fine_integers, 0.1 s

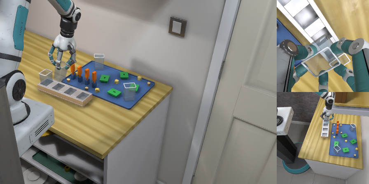R 540 110 160, -12 17 -98, 8 98 17, 40, tips 0 -30 147, 33 -11 146, 16 23 146, -15 22 147, -34 -11 146. Base. Camera -540 -639 894, 79 26 -56, 36 -93 8
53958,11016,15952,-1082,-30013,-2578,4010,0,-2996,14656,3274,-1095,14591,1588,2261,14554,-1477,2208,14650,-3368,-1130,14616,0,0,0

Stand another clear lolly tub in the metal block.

52910,11604,13643,-1064,-29992,-2612,2503,0,-1890,14207,1877,-670,14002,1758,1159,14234,-1470,902,14235,-2083,-704,14165,7,-4,0
